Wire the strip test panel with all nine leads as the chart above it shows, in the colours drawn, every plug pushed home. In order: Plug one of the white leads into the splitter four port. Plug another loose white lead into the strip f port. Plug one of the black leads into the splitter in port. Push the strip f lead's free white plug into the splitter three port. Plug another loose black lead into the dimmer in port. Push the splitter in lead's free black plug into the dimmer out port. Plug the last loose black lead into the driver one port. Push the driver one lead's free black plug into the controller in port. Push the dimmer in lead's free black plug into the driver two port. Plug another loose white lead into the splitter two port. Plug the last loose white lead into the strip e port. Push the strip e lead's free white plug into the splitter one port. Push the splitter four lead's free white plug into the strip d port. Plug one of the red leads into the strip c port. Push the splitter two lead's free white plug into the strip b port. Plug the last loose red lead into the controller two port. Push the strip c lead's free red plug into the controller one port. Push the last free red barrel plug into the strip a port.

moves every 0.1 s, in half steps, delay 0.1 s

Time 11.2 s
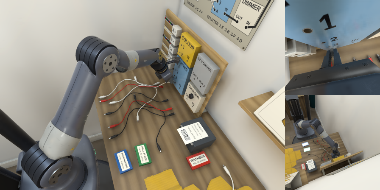C549 R543662415551584518532500405010e467572347

R498496496
hold
hold
R498494496
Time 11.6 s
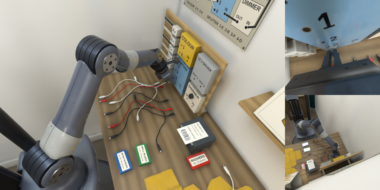C549 R543662415552584518533501405010e467571346

R495492494
R493492495
hold
hold
hold
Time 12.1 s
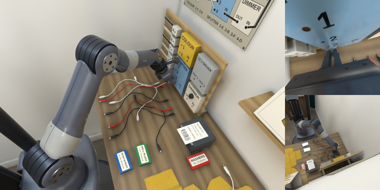C549 R543662415552583519533501405010e467571346

R493492495500500500510
hold
hold
hold
R494492497
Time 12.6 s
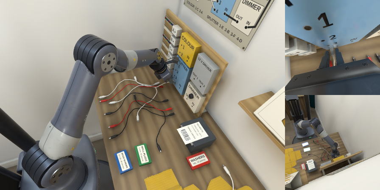C549 R542661415552583519533501406020e466570346

R481474494
R459458492498492500500
R437454490498480502500
R415460494498466504500
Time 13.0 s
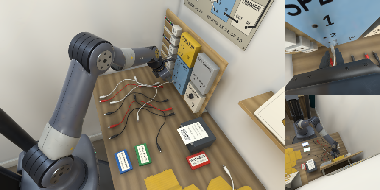C549 R537656414552583519535500406020e463567343

R397472496497454506500
R388482501497442506500
R382488505497434506500
R390498510496428504500
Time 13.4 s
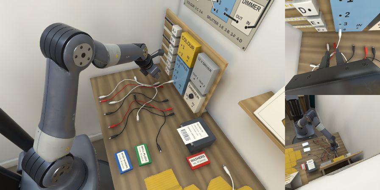C549 R517650413540586533563500423020e453557334

R408508521498422500500
R432520529502420500500
R461532536506426499500
R482542542508430499500
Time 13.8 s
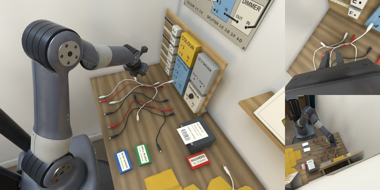C549 R496652417516586548595500469020e450554330

R489558551510432501500
R491568555510436501500
R494558545508460499500
R495538529504482500500
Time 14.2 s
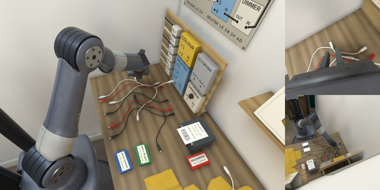C549 R493665430488582555598500521020e462567344

R495518513
hold
hold
hold
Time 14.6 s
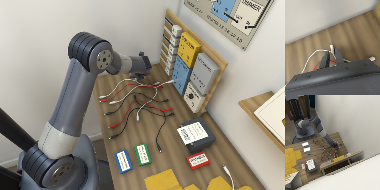C549 R492669432485582555597500526020e463569346

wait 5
R495508513
R491520527502502502500
R487530531
R491528527500502502500
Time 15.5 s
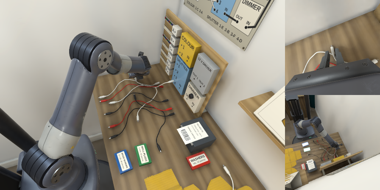C549 R491671436485582556597500525020e463571348

R495524515500502500500
R498518500
R501510488
R502502484
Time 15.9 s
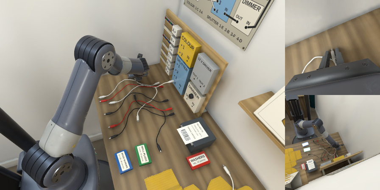C549 R490677439486582556597501524020e464575352

R503498488
R501498492
hold
hold
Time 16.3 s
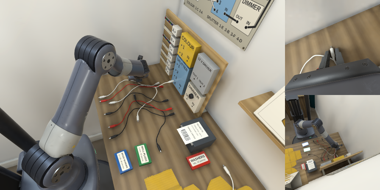C549 R491678437486581556597501524020e464574351

hold
R498498498500500500479
hold
hold
hold
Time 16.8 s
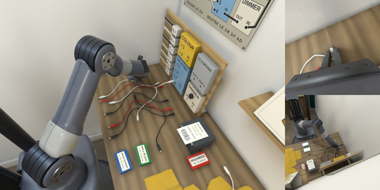C549 R491678437486582556597501524011e464574351

R501488494
R503472488
R506452479500504500500
R509438473500510500500
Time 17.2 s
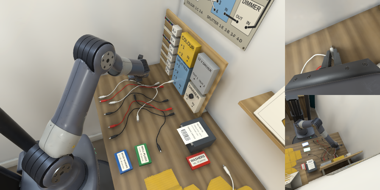C549 R491674436486582556597501523010e463571348

R520438478498526500500
R531452491496552498500
R536466499496568498500
R536476501498568498500
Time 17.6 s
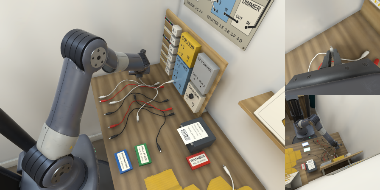C549 R495664432498583556600501503010e459565343

R536484501500564500500
R538488496500562500500
R539488492500564500500
R545490488500566500500
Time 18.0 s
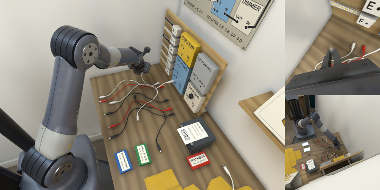C549 R504660432524583549590500455010e455563343

R555492483500574500500
R569496481502576498500
R583502488502568498500
R584506496500552498500
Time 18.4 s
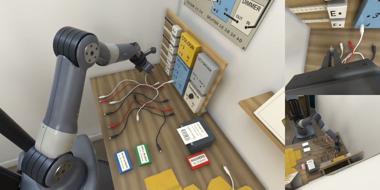C549 R515659430546583531555500417010e455566348

R567508504500528500500
R539504506502510500500
R516500502
hold
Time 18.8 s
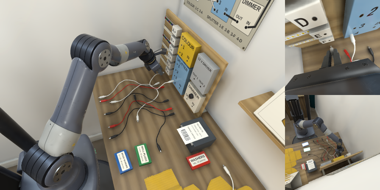C549 R530660430552583518533500406010e461575354

R500498498
hold
hold
R504498500501500494500
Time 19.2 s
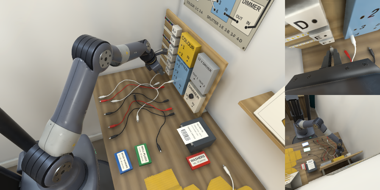C549 R530660431552583519533500406010e461575354

R510500503505502487500
R513500505
R512498503
R514496503
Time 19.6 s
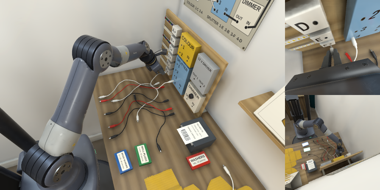C549 R532661432557580520532500405010e461576355

R514498503
R514498503
R518498502
R522500504
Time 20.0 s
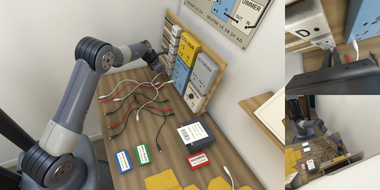C549 R535661432556580519532500405010e463577355

R525502506
R525504506
R516504504
R506500499
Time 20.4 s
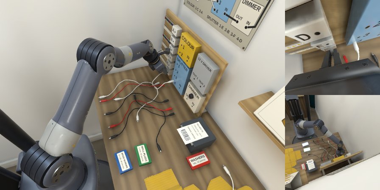C549 R536661433556581519532500405010e464579356

R498496496
R495496494
hold
R497494494500500498500
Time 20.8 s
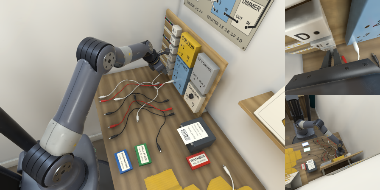C549 R536661433557580520533501405010e463578356

hold
hold
hold
hold
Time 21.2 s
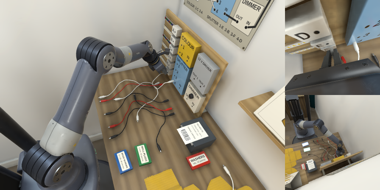C549 R536661433557580520533501406010e463578355

hold
hold
hold
hold
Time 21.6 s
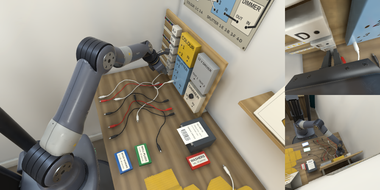C549 R536661433557580520533500406010e463578355

hold
hold
hold
hold
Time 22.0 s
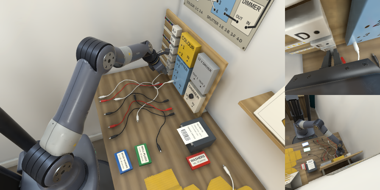C549 R536661433557580520533500406010e463578355

hold
hold
hold
hold
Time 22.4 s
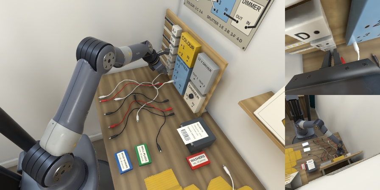C549 R536661433557580520533500406010e463578355

hold
hold
hold
hold
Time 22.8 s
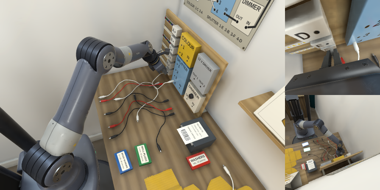C549 R536661433557580520533500406010e463578355

hold
R496494496500500500510
hold
hold
hold
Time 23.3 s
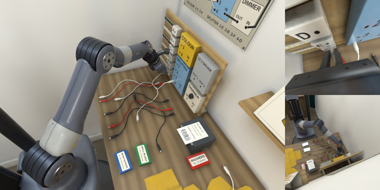C549 R536660433557580520533501406020e463577355

R493492495
R483476490
R474458476
R468446455
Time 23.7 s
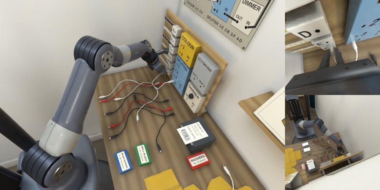C549 R534658432557580520533500406020e462576354

R471448432500498502500
R480458412498496502500
R486482397498496502500
R488508395498496504500
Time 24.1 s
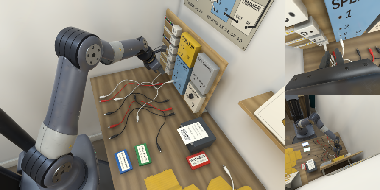C549 R528648415556580521535500406020e455560338

R491536400498496504500
R493556408498496502500
R501572424498498502500
R515582450498498502500
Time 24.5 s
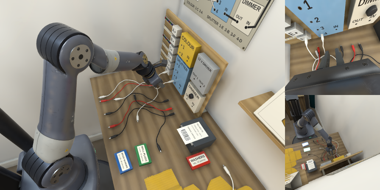C549 R527655397554581522538500407020e455556331

R528584475
R534568497
R529548507
R521536506
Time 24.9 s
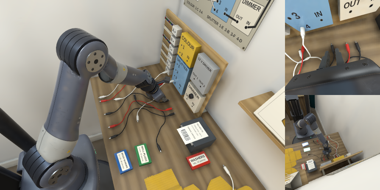C549 R532672391553582522538500408020e463562335

R510522503
R504508502
hold
hold
